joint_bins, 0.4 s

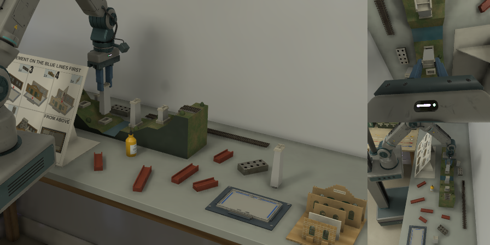R joints 12 36 4 101 -3 44 96, 574 -83 149, 0 1 -100, -97 22 0, 33. Torso joints 583. Camera -1038 -855 788, 88 27 -40, 30 -95 2

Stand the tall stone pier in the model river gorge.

128 135 130 131 124 118 132 63 128
